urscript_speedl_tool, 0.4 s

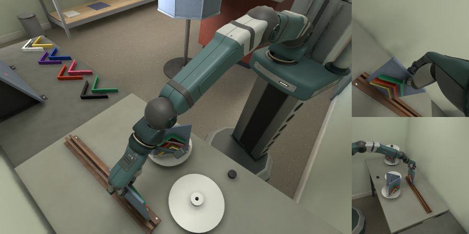R -124 503 186, -18 98 -1, -64 -12 -76, 3, tips 16 36 124, 22 54 125, 5 55 125. Base. Camera 706, 2 75 66, 100 -3 0

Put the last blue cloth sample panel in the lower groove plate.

speedl(in_tool([-0.009, 0.009, -0.066, 0.00, 0.00, 0.00]), a=5)
rq_move(255)
set_thumb([0.000, 0.000, 0.000])
set_index([0.000, 0.000, 0.000])
set_middle([0.000, 0.000, 0.000])
set_base([0.000, 0.000, 0.000])
